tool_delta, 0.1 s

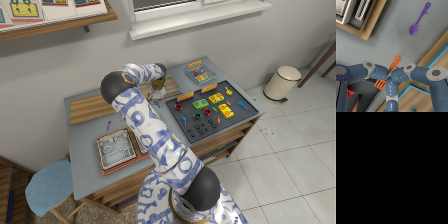R -68 708 612, -10 99 10, -43 -13 89, 4, tips 0 -15 133, 6 4 133, -7 4 132. Base. Camera 781, 0 79 61, 100 0 0

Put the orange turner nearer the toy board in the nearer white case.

R534453490480504499496t500504498i496497497m503498497 B500500500
